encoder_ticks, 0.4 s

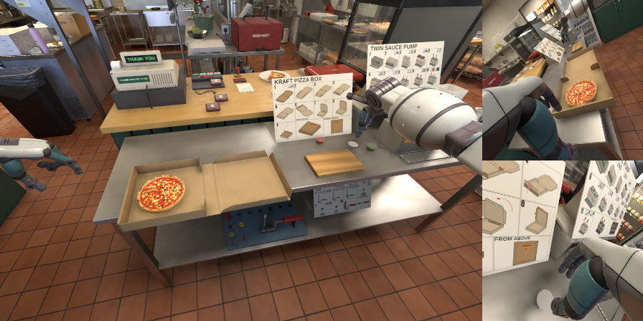R joints 80 60 -56 67 41 -69 58, 829 -706 101, 1 -2 -100, 64 -77 2, 53, tips 21 21 153, 34 95 155, 9 95 154. L joints 69 69 -43 90 113 -71 -59, 686 431 176, 5 -13 -99, -36 92 -14, 51, tips 21 -9 153, 21 -106 154, 8 -54 93. Torso joints 497. Base. Head -11 42. Camera 186 -17 611, 72 -15 -67, -20 -98 0
2959,2726,1414,2806,2517,1267,2713,53,21,21,153,34,95,155,9,95,154,2836,2828,1557,3067,3338,1237,1380,51,21,-9,153,21,-106,154,8,-54,93,497,0,0,2048,1917,2531

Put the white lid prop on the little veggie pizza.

2930,2779,1413,2835,2676,1414,2445,53,21,21,153,34,95,155,9,94,154,2837,2829,1557,3069,3338,1236,1382,51,21,-9,153,21,-106,154,9,-54,93,497,0,0,2048,1918,2531
